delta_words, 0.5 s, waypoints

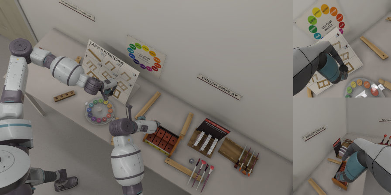R 143 1237 437, 17 82 55, 95 2 -32, 30, tips 21 23 153, 21 93 155, 9 54 93. L -91 1455 705, -1 100 0, -63 -1 -78, 15, tips 23 -32 153, 23 -79 154, 9 -56 79. Base. Camera 1682, 9 90 42, 99 -10 0

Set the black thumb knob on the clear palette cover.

R down 1t500500500i500499500m499499500 L left 61 down 83 near 42 ccw 31 close 14t503479494i503519494m500500500 B500500500
